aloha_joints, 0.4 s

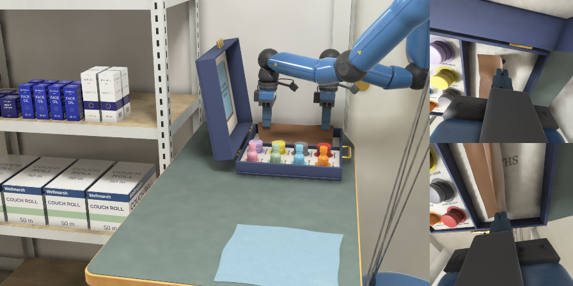R joints -20 -10 119 6 -105 22, 354 -90 85, 2 12 -99, 0 -99 -12, 3. L joints -33 35 58 -1 -92 33, 556 -88 85, 3 0 -100, 0 -100 0, 3. Torso joints 779. Base. Camera 306 1736 661, 22 -92 -33, -97 -23 -2
[-0.571, 0.617, 1.008, -0.011, -1.602, 0.570, 0.03, -0.352, -0.172, 2.070, 0.112, -1.836, 0.382, 0.03, 0.779, 0.000, 0.000, 0.000]

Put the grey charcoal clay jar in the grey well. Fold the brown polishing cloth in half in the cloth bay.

[-0.612, 0.660, 0.855, -0.032, -1.468, 0.618, 0.05, -0.289, -0.194, 2.016, 0.098, -1.780, 0.309, 0.05, 0.779, 0.000, 0.000, 0.000]
